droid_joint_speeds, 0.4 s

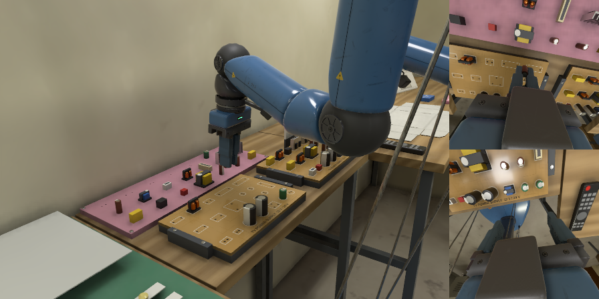R joints 13 -32 137 0 -105 -13, 231 -250 93, 0 0 -100, 0 -100 0, 94. L joints -20 -1 110 -2 -103 20, 422 99 74, 9 0 -100, 0 -100 0, 11. Torso joints 744. Camera -67 723 382, 59 -74 -34, -79 -61 -4

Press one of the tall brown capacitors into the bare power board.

[0.00, 0.01, -0.01, 0.00, 0.00, 0.00, 0.00, -0.01, -0.40, 0.18, 0.00, 0.22, 0.01, 0.94, 0.000]
